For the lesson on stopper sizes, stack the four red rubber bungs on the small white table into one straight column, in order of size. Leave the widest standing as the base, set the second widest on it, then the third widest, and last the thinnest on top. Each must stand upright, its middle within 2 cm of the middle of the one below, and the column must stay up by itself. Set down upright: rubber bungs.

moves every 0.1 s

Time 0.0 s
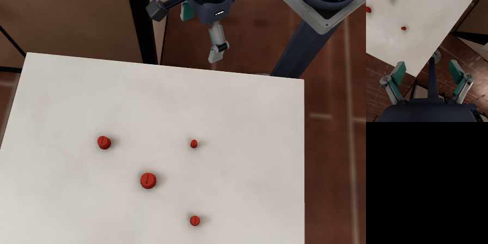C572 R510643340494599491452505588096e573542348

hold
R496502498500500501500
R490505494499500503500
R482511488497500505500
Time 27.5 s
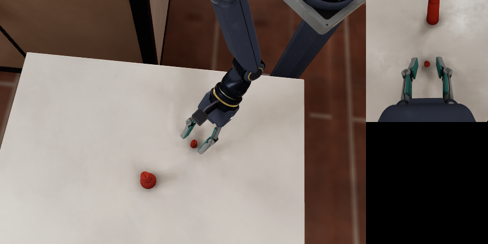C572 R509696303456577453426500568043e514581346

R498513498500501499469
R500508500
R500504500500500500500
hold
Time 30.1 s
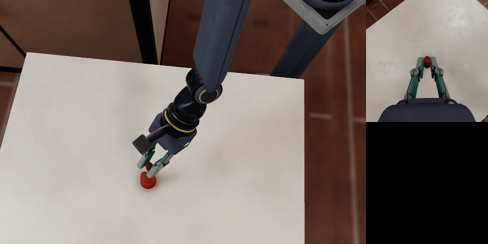C572 R484672283455577455429500571015e527565344

R492508492
R493511492
R495510494
R497508497
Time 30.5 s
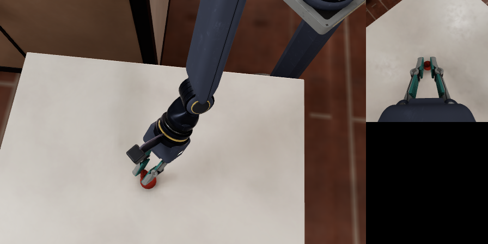C572 R481676280455577455429500570015e524569342

R499505499500500500519
hold
hold
hold
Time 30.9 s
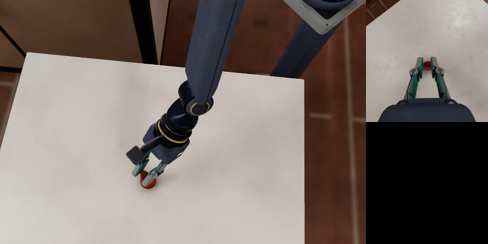C572 R481678280455577455429500570021e524570341

hold
hold
hold
hold
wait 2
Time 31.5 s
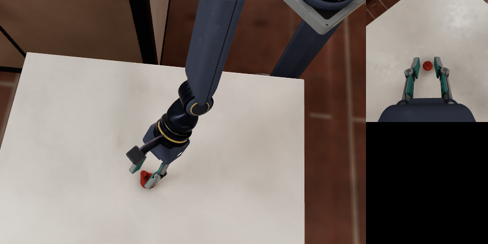C572 R481678280455577455429500570034e524570341

R502494503500500500540
R506486506500500500540
R511479511500500500540
R517475516500500500540
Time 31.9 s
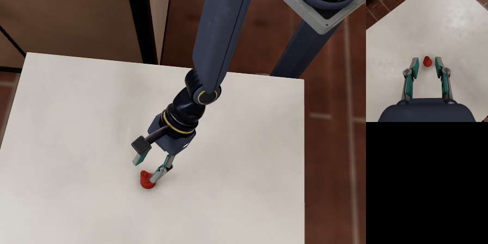C572 R485671284455577455429500570043e527565344

R521472521500500500540
R522472523500500500540
R520476520500500500540
R516481516500500500533
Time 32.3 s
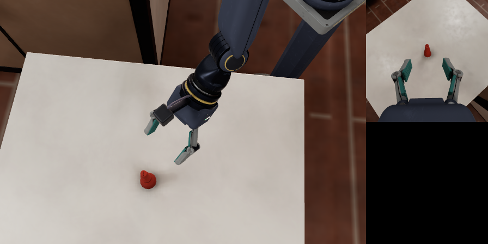C572 R493660292455577454429500570072e536553353

R510488511
R505494505
R502497502
hold
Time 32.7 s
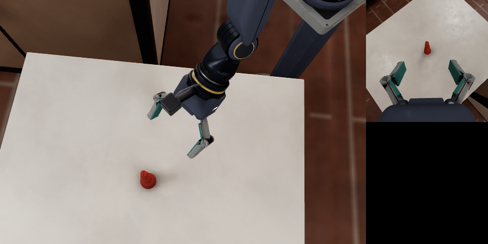C572 R496656295455577454429500570096e540549356

hold
hold
hold
hold
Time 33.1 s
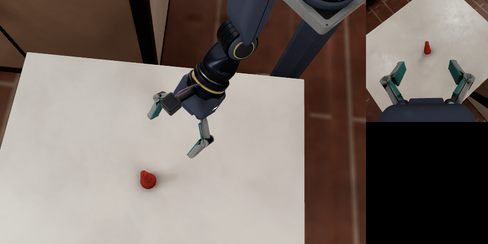C572 R496656295455577454429500570096e540549356

hold
hold
hold
hold
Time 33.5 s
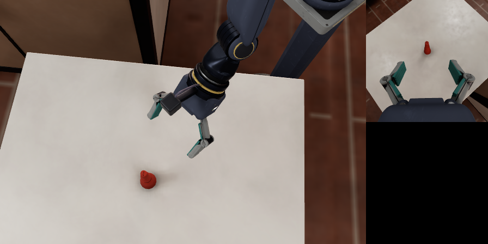C572 R496656295455577454429500570096e540549356

done
